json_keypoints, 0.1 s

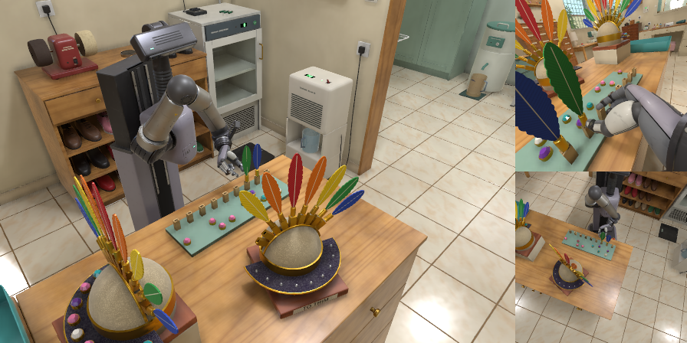R 378 -69 84, 85 -12 -51, -14 -99 -1, 13, tips 13 21 105, 13 58 105, 5 36 63, -8 34 55. Base. Camera 892 -985 839, -35 73 -58, 90 43 -1
{"arm": {"points": [275.7, -54.8, 145.2, 380.3, -52.9, 84.2, 375.6, -85.4, 83.9], "thumb": [12.9, 21.5, 104.7], "index": [12.7, 57.6, 105.4], "middle": [5.2, 36.3, 62.6], "ring": [-8.1, 33.6, 55.4]}, "base": [0.0, 0.0, 0.000]}

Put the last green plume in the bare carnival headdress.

{"arm": {"points": [274.8, -51.8, 143.9, 380.0, -48.2, 84.0, 375.9, -80.9, 83.9], "thumb": [13.1, 21.4, 104.6], "index": [12.6, 57.8, 105.4], "ring": [-8.0, 33.6, 55.5]}, "base": [0.0, 0.1, 0.000]}
